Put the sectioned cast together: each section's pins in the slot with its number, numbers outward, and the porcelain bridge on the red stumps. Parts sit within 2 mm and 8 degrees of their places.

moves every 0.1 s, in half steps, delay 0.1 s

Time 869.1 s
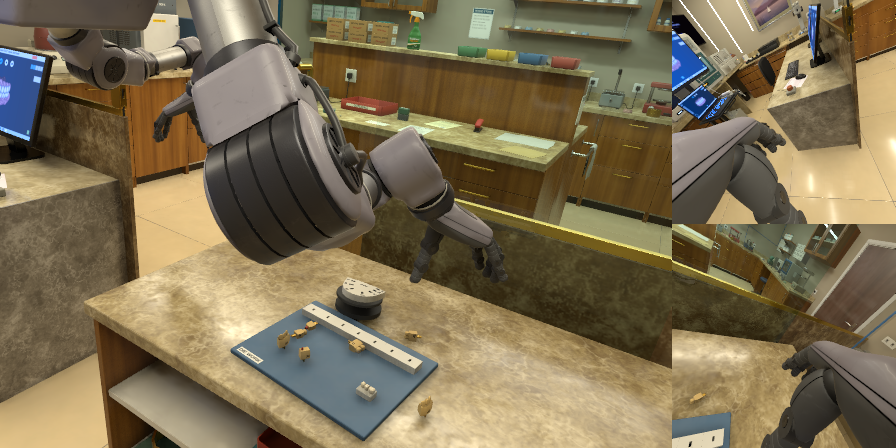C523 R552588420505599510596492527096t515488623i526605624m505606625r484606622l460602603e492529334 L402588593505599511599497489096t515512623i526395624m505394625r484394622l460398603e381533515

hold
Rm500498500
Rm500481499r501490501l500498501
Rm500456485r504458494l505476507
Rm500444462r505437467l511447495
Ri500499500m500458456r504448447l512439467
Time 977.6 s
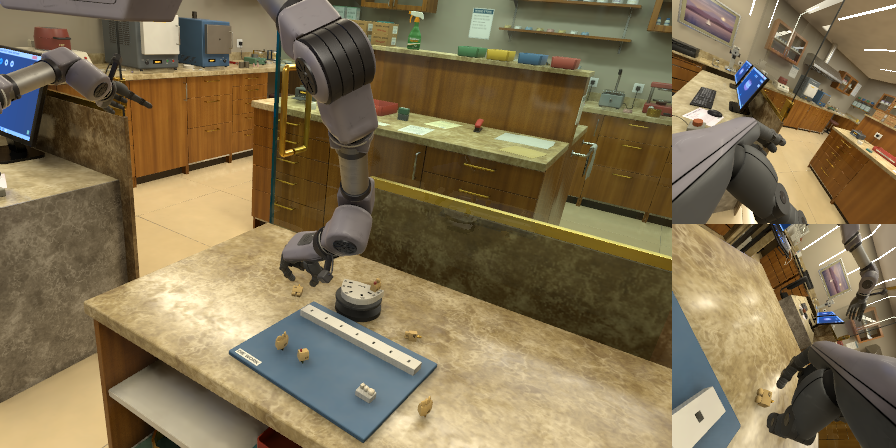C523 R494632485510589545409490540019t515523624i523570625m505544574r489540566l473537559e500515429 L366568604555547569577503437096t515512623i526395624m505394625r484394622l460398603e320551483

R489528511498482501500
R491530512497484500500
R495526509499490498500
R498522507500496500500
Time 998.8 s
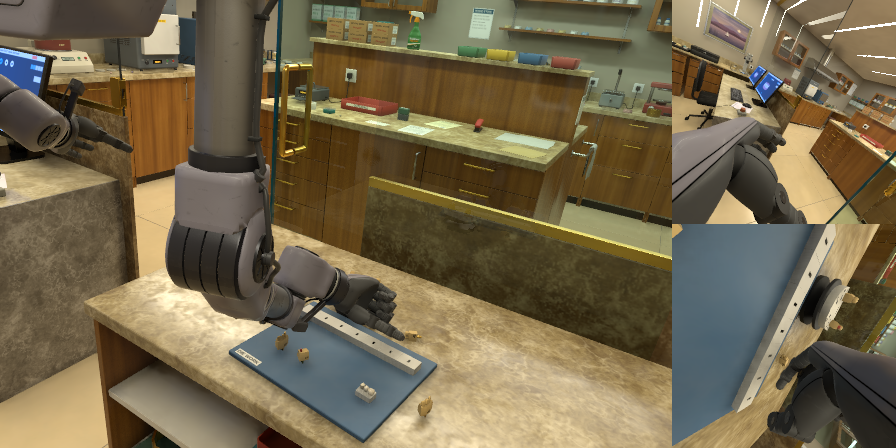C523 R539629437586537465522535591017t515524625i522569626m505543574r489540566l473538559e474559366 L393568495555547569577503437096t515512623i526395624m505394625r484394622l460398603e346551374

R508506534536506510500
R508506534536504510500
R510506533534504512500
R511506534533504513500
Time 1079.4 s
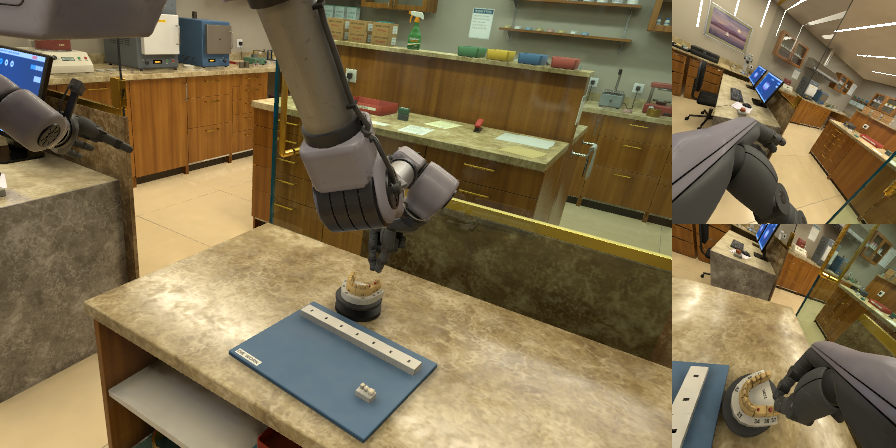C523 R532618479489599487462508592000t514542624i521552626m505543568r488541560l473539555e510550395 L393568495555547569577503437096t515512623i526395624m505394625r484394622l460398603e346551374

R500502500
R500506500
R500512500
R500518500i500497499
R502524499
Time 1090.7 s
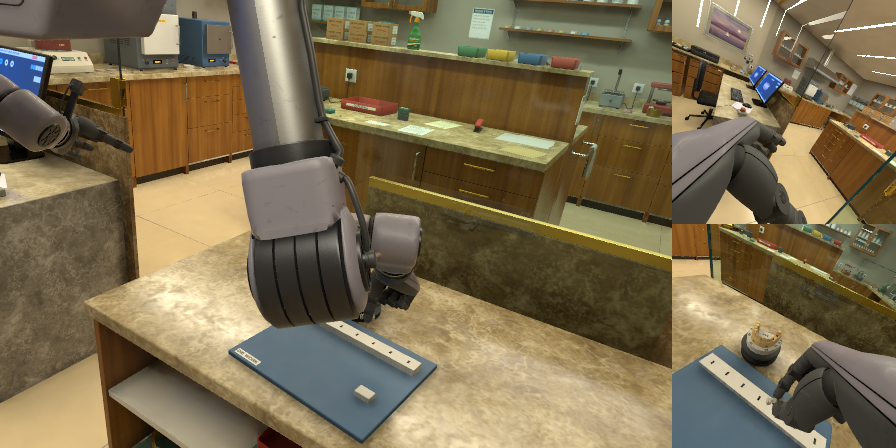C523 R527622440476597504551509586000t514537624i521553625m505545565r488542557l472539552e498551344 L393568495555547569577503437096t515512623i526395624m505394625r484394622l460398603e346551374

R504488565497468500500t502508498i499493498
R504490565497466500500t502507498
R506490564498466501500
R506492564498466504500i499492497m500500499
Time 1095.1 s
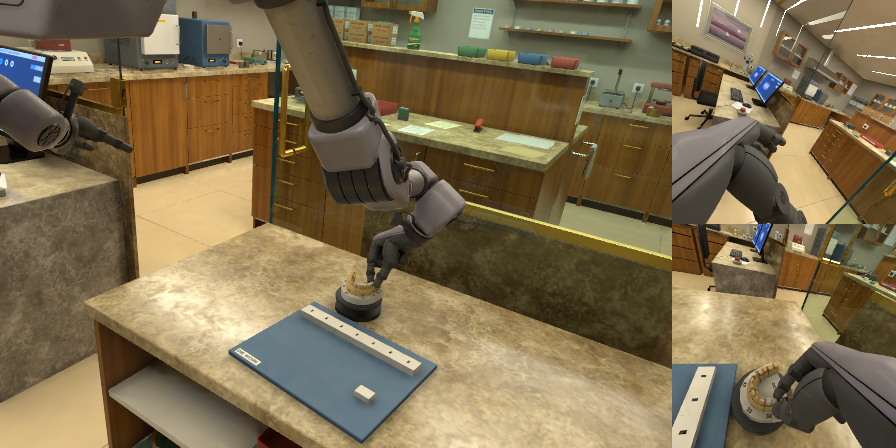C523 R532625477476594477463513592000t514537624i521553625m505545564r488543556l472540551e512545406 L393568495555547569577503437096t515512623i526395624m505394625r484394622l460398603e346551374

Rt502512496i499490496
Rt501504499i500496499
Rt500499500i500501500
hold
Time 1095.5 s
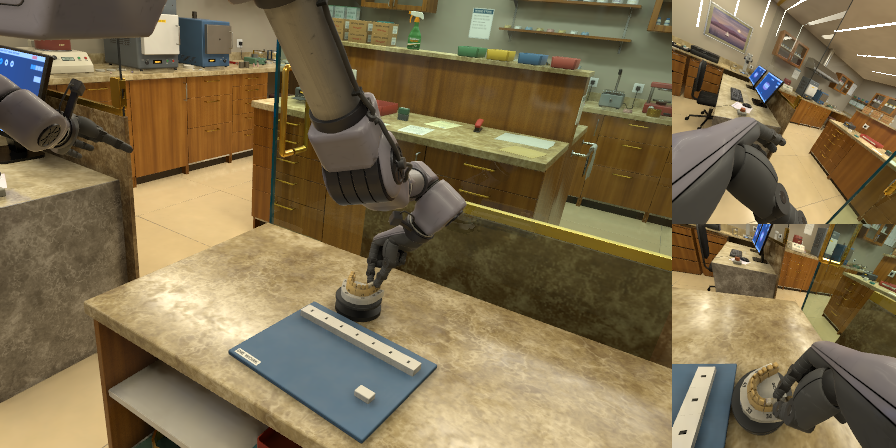C523 R532625477476594477463513592000t514537624i521553626m505545563r488543556l472540551e512545406 L393568495555547569577503437096t515512623i526395624m505394625r484394622l460398603e346551374

Rt500499500i500501500
Rt501499500i500501500
Rt501497500i501503500
Rt501492500i501509499m500499504r500498503l500499503
Rt501490500i502514499m500499507r500499505l500499504
Rt500489500i501515499m500498507r500499505l500499504
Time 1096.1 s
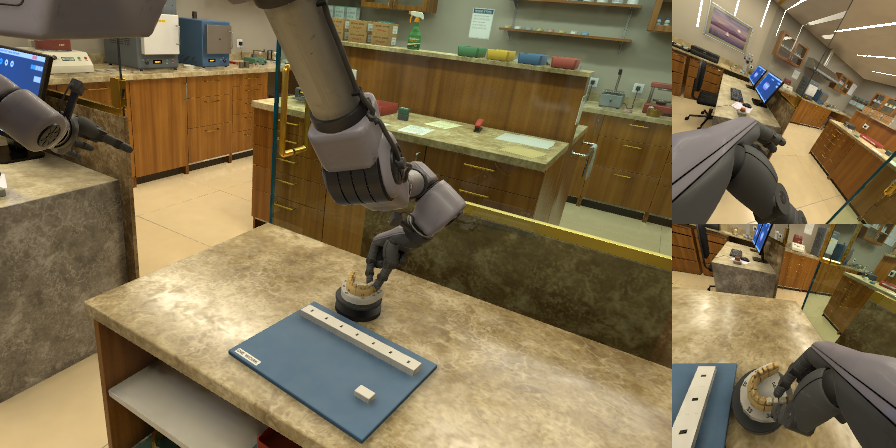C523 R532626477476594477463513592003t515533624i521557625m505544564r488543556l472540551e512545407 L393568495555547569577503437096t515512623i526395624m505394625r484394622l460398603e346551374

Rt500489500i501512500m500500506r500499506l500499504
Rt500490500i501509501m500500504r500499505l500499504
Rt500494500m500501503r500499504l500499504
Rr500499502l500499503
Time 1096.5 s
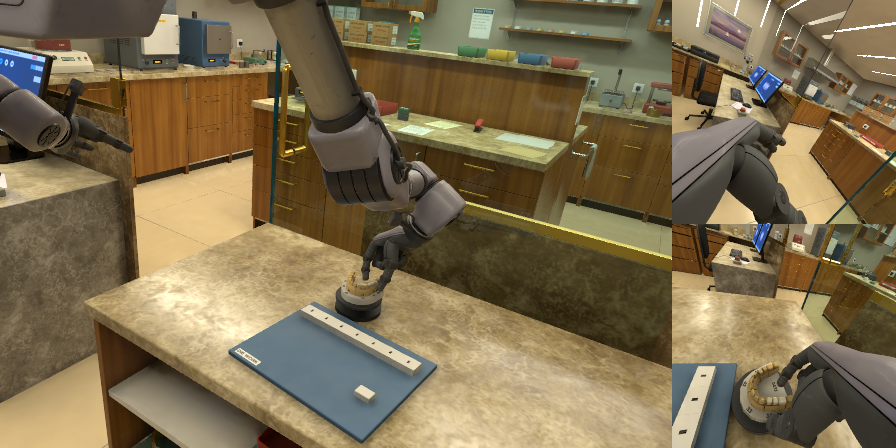C523 R532626477476594477463513592024t515520624i523574625m505543572r489541564l473539557e512545407 L393568495555547569577503437096t515512623i526395624m505394625r484394622l460398603e346551374

Rm500500501
Rm500500501
hold
R500492500
R501484502
R507474502502500499500
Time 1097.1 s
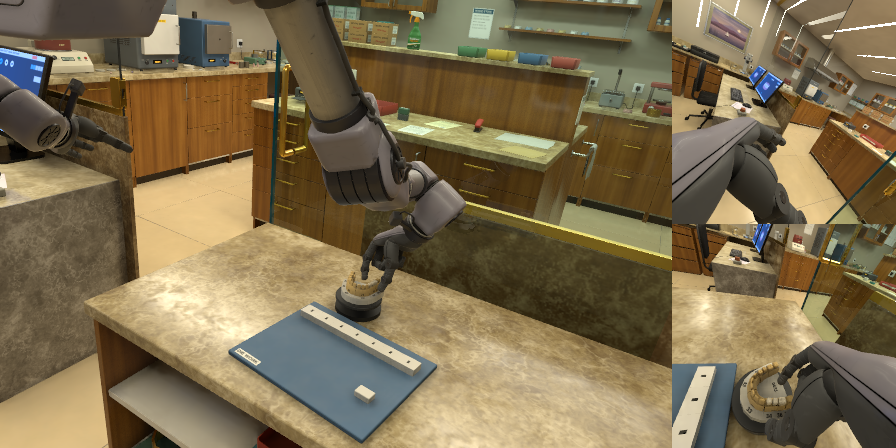C523 R532625477476594477463513592028t515517624i523576626m505543574r489540566l473538560e512545406 L393568495555547569577503437096t515512623i526395624m505394625r484394622l460398603e346551374

R511472504506500498500
R522478506511498494500
R530492510515498491500
R540504512521498489500
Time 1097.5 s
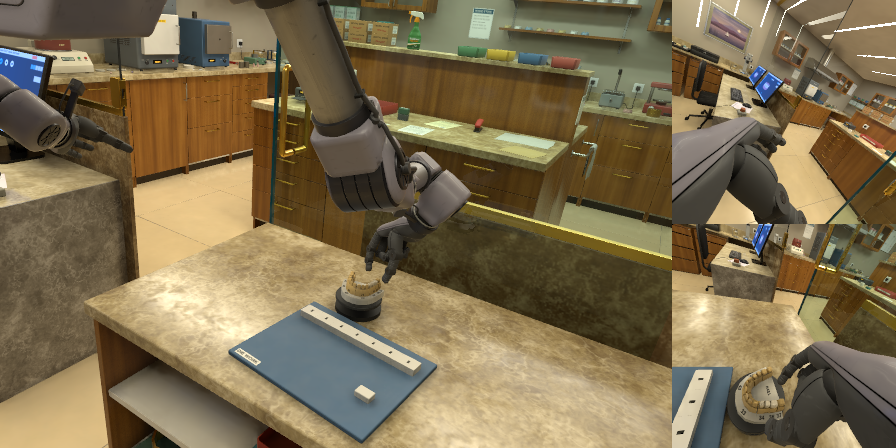C523 R534620478479596481463510592028t515517624i523576626m505543574r489540566l473538560e514546403 L393568495555547569577503437096t515512623i526395624m505394625r484394622l460398603e346551374

R545512513525498486500
R549516511525496483500
R547516512527498482500
R547516512527498482500
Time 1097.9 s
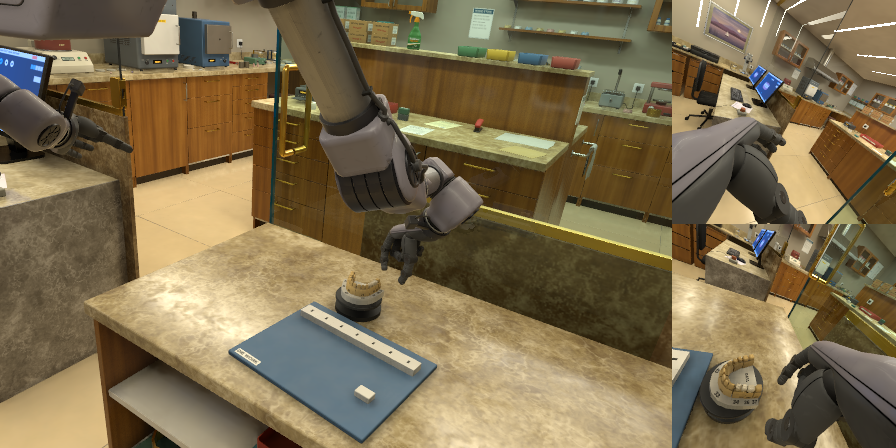C523 R543622481488599496461499592028t515517624i523576626m505543574r489540566l473538560e517545402 L393568495555547569577503437096t515512623i526395624m505394625r484394622l460398603e346551374

R544516512527498482500
R540512512524498482500
R534510509521500484500
R528508506516502488500
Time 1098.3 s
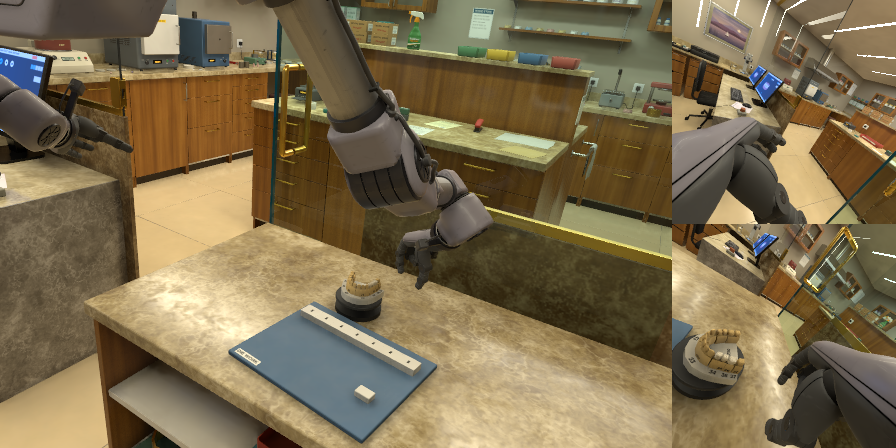C523 R553625485501599514459487590028t515517624i523576626m505543574r489540566l473538560e520543401 L393568495555547569577503437096t515512623i526395624m505394625r484394622l460398603e346551374

R518506504511502491500
R507502502
hold
hold
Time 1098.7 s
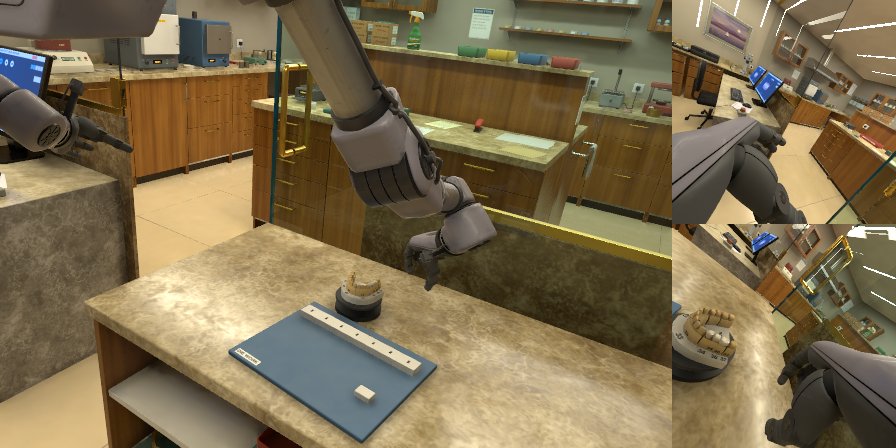C523 R557626486508597522459483589028t515517624i523576626m505543574r489540566l473538560e521543401 L393568495555547569577503437096t515512623i526395624m505394625r484394622l460398603e346551374

hold
hold
hold
hold
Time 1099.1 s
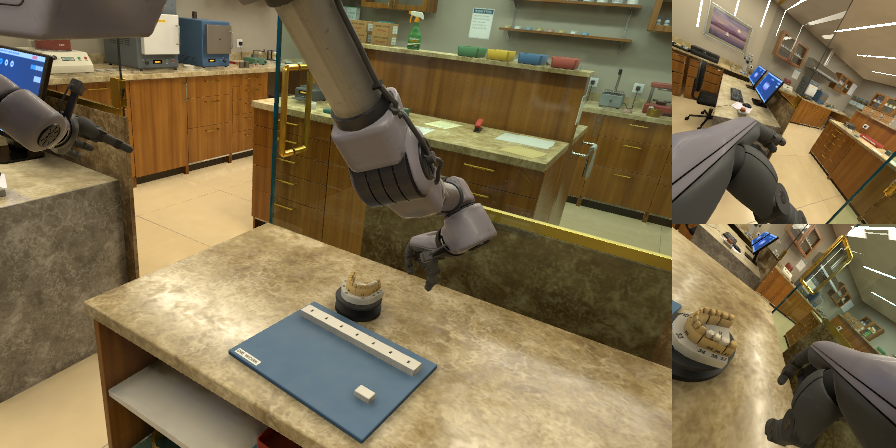C523 R557626486508597522459483590028t515517624i523576626m505543574r489540566l473538560e521543401 L393568495555547569577503437096t515512623i526395624m505394625r484394622l460398603e346551374

hold
hold
hold
hold
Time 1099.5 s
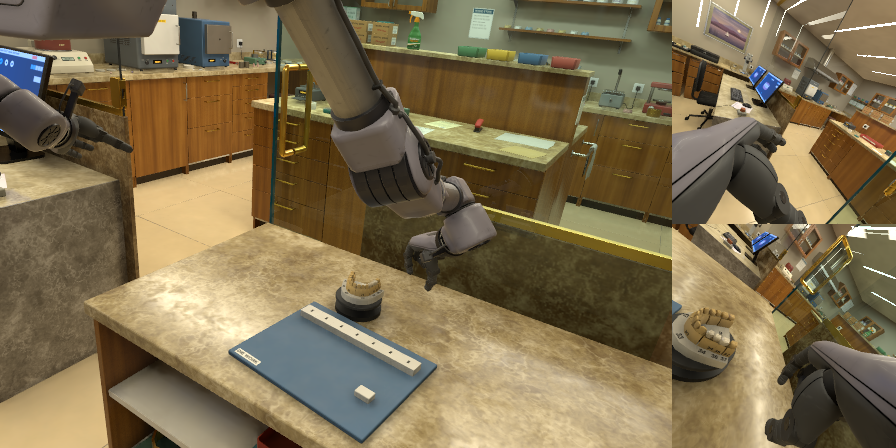C523 R557626486508597522459483589028t515517624i523576626m505543574r489540566l473538560e521543401 L393568495555547569577503437096t515512623i526395624m505394625r484394622l460398603e346551374

done
